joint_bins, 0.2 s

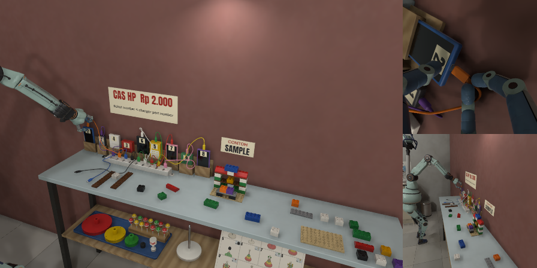R joints 34 32 97 108 27 -116, 623 -314 196, 82 -8 -57, 55 -18 82, 28, tips 0 -51 146, 11 5 144, -4 -1 138. Torso joints 282. Base. Camera -873 -1182 829, 91 12 -39, 14 -99 4

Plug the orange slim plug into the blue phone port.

128 128 126 120 127 127 47 128 128 128 128 128 128 128 128 128 128 128 128 128
